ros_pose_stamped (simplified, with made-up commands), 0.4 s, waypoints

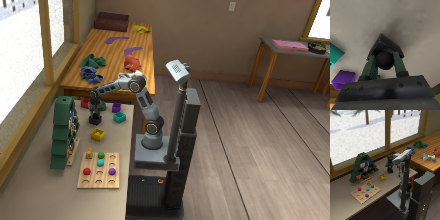R 493 -158 71, 0 0 -100, 92 39 0, 40. Base. Camera 221 1678 1261, -11 -85 -51, -99 5 13
pose: {position: {x: 0.4932, y: -0.1580, z: 0.0713}, orientation: {x: 0.554, y: 0.832, z: 0.000, w: 0.001}}
gripper: {position: 0.0398}
base: {forward: 0.0000, left: 0.0000, turn_left: 0.000}

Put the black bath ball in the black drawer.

pose: {position: {x: 0.4932, y: -0.1579, z: 0.0682}, orientation: {x: 0.554, y: 0.832, z: 0.000, w: 0.002}}
gripper: {position: 0.0548}
base: {forward: 0.0001, left: 0.0000, turn_left: 0.000}
